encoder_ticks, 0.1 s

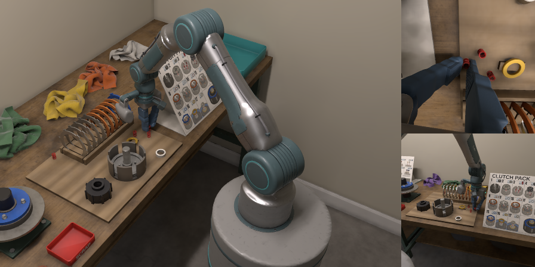R joints 3 46 94 0 39 -4, 623 -36 31, 0 0 -100, -2 100 0, 12. Torso joints 167. Base. Camera -407 745 1108, 52 -55 -65, -69 -72 5
2088,2574,3118,2048,2497,1998,12,167,0,0,2048

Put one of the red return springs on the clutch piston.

2087,2541,3118,2048,2530,1999,9,167,0,0,2048
